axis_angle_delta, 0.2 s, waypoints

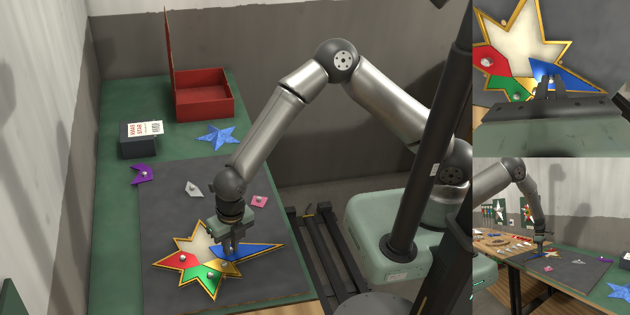R 51 539 35, 0 0 -100, 38 -92 0, 14. Base. Camera -705 670 960, 76 -15 -63, -18 -98 1

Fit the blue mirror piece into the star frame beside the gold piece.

position: 0.0 0.0 -0.3; rotation: 0.01 0.76 0.65 0.2; gripper: 0.0
